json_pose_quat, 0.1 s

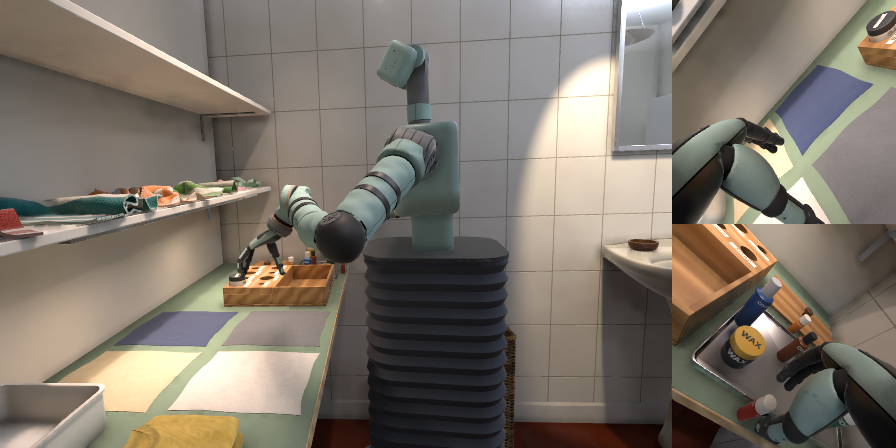R 320 -453 76, 0 0 -100, 100 -9 0, 41, tips 13 13 104, 18 66 105, 4 66 105. L 398 231 183, 0 0 -100, -100 -10 0, 81, tips 13 10 103, 18 -89 104, 3 -90 105. Base. Camera 14 1196 438, 19 -97 -14, -98 -19 -4
{"right": {"position": [0.320, -0.453, 0.076], "rotation": [0.001, 0.737, 0.676, 0.000], "gripper": 0.041, "thumb": [0.013, 0.013, 0.104], "index": [0.018, 0.066, 0.105], "middle": [0.004, 0.066, 0.105]}, "left": {"position": [0.398, 0.231, 0.183], "rotation": [0.000, 0.741, -0.671, -0.001], "gripper": 0.081, "thumb": [0.013, 0.010, 0.103], "index": [0.018, -0.089, 0.104], "middle": [0.003, -0.090, 0.105]}, "base": [0.000, 0.000, 0.000]}

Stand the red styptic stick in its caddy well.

{"right": {"position": [0.319, -0.454, 0.066], "rotation": [0.001, 0.738, 0.675, -0.001], "gripper": 0.036, "thumb": [0.013, 0.016, 0.104], "index": [0.018, 0.065, 0.105], "middle": [0.004, 0.065, 0.105]}}
